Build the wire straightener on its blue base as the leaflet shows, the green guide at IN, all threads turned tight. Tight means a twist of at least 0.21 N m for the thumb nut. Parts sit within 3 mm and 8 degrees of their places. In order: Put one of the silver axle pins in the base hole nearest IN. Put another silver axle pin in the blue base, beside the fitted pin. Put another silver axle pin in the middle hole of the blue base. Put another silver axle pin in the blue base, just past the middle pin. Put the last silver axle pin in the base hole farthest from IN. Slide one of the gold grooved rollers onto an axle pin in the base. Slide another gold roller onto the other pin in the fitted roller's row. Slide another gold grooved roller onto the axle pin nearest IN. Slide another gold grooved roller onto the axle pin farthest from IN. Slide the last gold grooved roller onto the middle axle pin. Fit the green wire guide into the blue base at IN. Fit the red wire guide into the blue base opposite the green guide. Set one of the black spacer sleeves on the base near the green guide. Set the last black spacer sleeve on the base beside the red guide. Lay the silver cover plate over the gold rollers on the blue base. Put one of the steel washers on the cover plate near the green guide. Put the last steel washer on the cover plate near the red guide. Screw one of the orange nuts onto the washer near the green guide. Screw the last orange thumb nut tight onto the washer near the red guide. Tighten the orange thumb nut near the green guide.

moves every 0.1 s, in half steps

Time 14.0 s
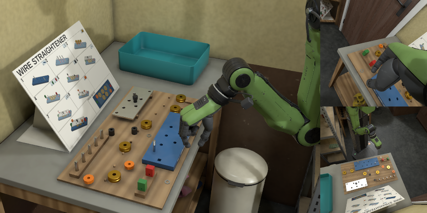C534 R528669456500600500402500481010t515529624i515564625m506544575r490540567e608665471

hold
hold
R474506516500510500500
R449512532500520500500
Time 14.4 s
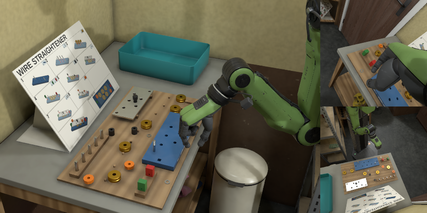C534 R526670457500600500401500483010t515529624i515564625m506544575r490540567e607665473

R426518546500526500500
R415522553500530500500
R406524558500532500500
R404524559500530500500
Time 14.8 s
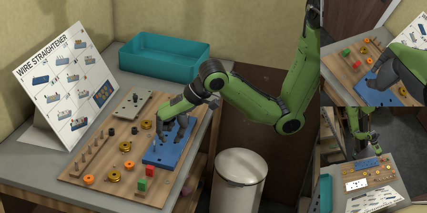C534 R510674467501600500400501504010t515529624i515564625m506544575r490540567e594664484

R401524560501528503500
R401524562501526503500
R402524563502524501500
R402524563502522501500
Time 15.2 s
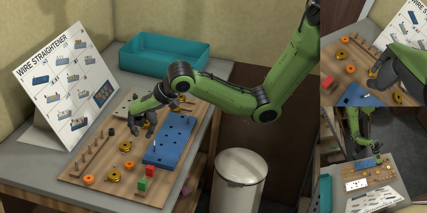C534 R489679479501600500403501523010t515529624i515564625m506544575r490540567e579659490

R402524563501520503500
R403524561501516503500
R408522559501514503500
R417522553499510502500
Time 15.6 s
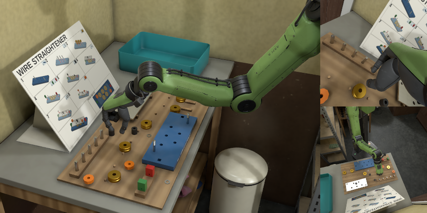C534 R469684491501600500406501534010t515529624i515564625m506544575r490540567e564652493

R434522543500506500500
R452522530502504501500
R476514518
R493504508501500503500
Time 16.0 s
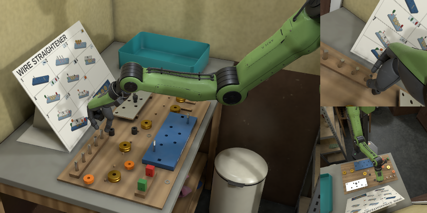C534 R459688498501600500407501538010t515529624i515564625m506544575r490540567e555646493

hold
hold
hold
hold
hold
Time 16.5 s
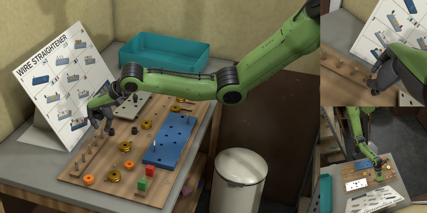C534 R459688498500600500407500538010t515529624i515564625m506544575r490540567e555646493

R499500497
hold
hold
hold
R502508501
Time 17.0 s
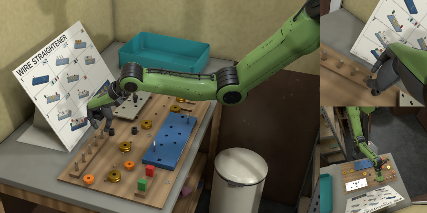C534 R458688498500600500407500537010t515529624i515564625m506544575r490540567e555646493

R502516501500500500500
R503520499
R501518498500498500500
R500512500
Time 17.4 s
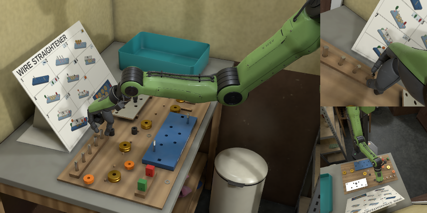C534 R459692498500600500407500537010t515529624i515564625m506544575r490540567e556646492

hold
hold
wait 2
Rt500504500i501496500
Rt500505500i501495500
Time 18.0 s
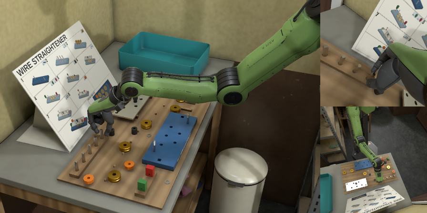C534 R459692498500600500407500537007t515531624i516562625m506544575r490540567e556646492

Rt500505500
Rt500504500i500495500
Rt500504500i500495500
Rt499504500i500495500
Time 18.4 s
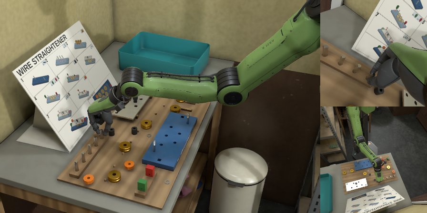C534 R459692498500600500407500537001t515535625i516558626m506544575r490540567e556646492

Rt500502499i500497499r500500499
Rt501507497i502493497m500500498r500500498
Rt501512495i502488495m500500497r500500497
Rt501513496m500500497r500500497
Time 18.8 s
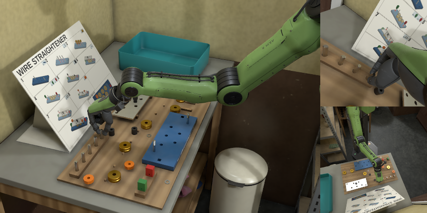C534 R459692498500600500407500537000t515536624i516556625m506544572r490540564e556646492

Rm500500497r500500497
Rm500500497r500500497
Rt502512496m500500497r500500497
Rm500500497r500500497
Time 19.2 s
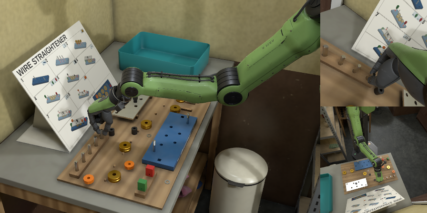C534 R459692498500600500407500537000t514537624i516556625m506544569r490541560e556646492

hold
R501496498m500500497r500501497
R503474499500502500500
R510456497500504500500t503512496m500500497
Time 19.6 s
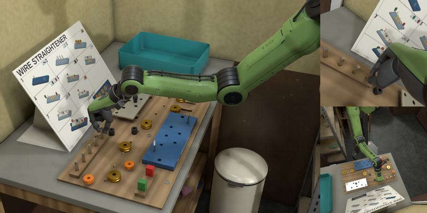C534 R459689498500600500407500537000t514537624i516556625m506544566r490541557e556646493

R539456494500504500500m500500497r500501499
R574474486500504500500
R600492481
R607502480
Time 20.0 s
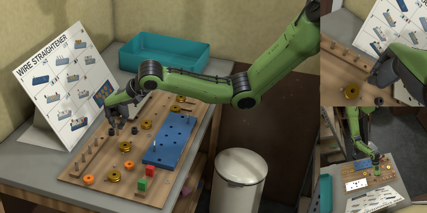C534 R474684495499600500408499539000t515537624i516556625m506544563r490542556e566652496

R609506478
R609508478499498497500
R603508478501496498500
R593508481501494498500
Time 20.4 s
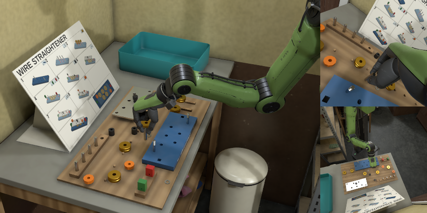C534 R496685491499600500407499537000t515537624i516556625m506544563r490542556e586658501

R577510483501494498500
R557510486499494497500
R532506491
hold
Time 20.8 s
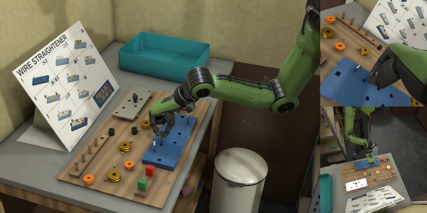C534 R506687489500600500406500535000t515537624i516556625m506544563r490542556e597659503

R501502498500500500500
hold
hold
hold
R498502499
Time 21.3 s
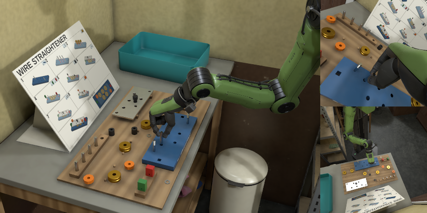C534 R506687489500600500406500534000t515537624i516556625m506544563r490542556e597660503

R498504499
hold
R500504500
R500504500500498500500
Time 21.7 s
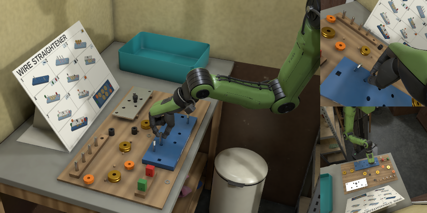C534 R506688489500600500406500534000t515537624i516556625m506544563r490542556e597660503

R501504498
R501504498
R500504500
R500504500
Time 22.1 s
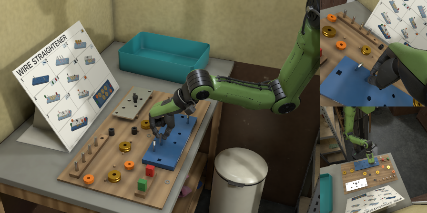C534 R506689489500600500406500534000t515537624i516556625m506544563r490542556e598660502

R500504500
R500504500
R500506500500498500500
R500508500
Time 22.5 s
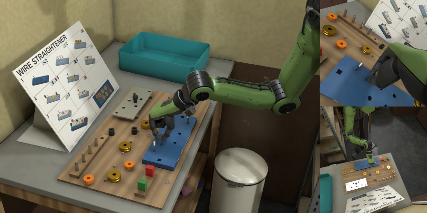C534 R506690489500600500406500533000t515537624i516556625m506544563r490542556e598660502

R500508500
R500508500
R501508498500498500500
hold
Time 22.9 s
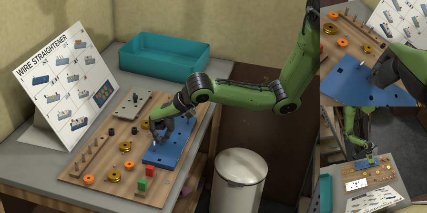C534 R506691489500600500405500532000t515537624i516556625m506544563r490542556e598660502

hold
hold
Rt502506498i501494498
R500498500t499500500i500499500
R500496500t500499500i500502500
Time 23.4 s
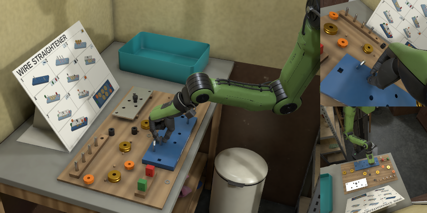C534 R506691489500600500405500532000t515536624i516557625m506544563r490542556e599660502

R500490500t500498500i500503500
R500472500500504500500t501497500i500504500
R496452500500508500500t500495500i499505500m500500502r500499502
R468450500t500496500m500497504r500499505
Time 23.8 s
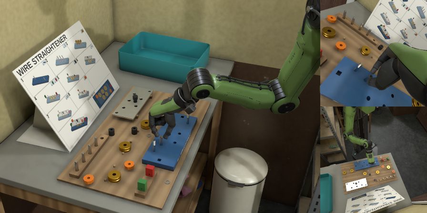C534 R506686489500600500406500535005t515532624i516561625m506544564r490542557e596659503

R436464499500504500500i499503500m500499507r500498506
R413484498t500499500m500500504r500499506
R402498498500498500500m500500503r500499505
R397504499500494500500m500500502r500500503
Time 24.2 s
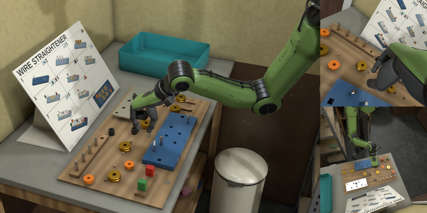C534 R490682489500600500407501536009t515530624i515565626m507543569r490540564e581658497

R399506501500494500500m500499503
R399506501499494502500m500500502
R399506501501494503500m500500502
R406508500501492503500
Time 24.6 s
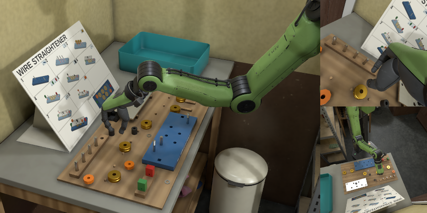C534 R469683489501600500405501532008t515530624i515565626m507542572r490540566e563651491

R419512498501492503500m500501502
R444522500
R467530502499496502500
R486524503
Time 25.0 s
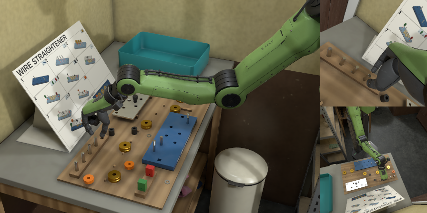C534 R456687489500600500404500528009t515530624i515565626m507543574r490540566e553645487

hold
hold
hold
hold
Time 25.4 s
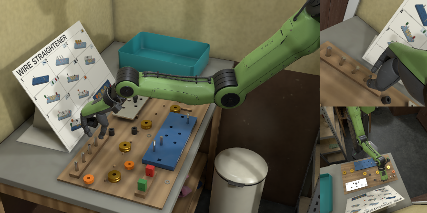C534 R455688489500600500404500527009t515530624i515565626m507543574r490540566e553645487

R500508500
R500516500
R500520500
R502518501501498498500
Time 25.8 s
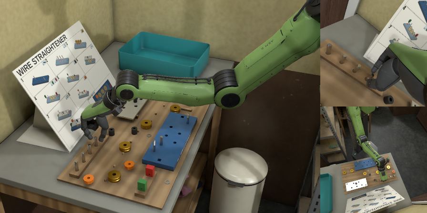C534 R455691489500600500404500527009t515530624i515565626m507543574r490540566e553645487

R500510500
hold
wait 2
Rt500504500i500495500
hold
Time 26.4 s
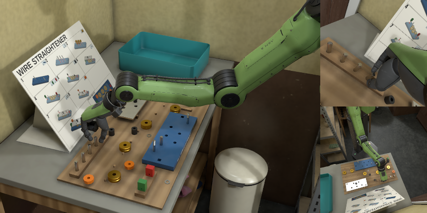C534 R455692489500600500404500526008t515530624i515564626m507543574r490540566e552645487

Rt500504500i501494500
Rt500504500i501494500
Rt500504500i501494500
Rt500504500i501494500
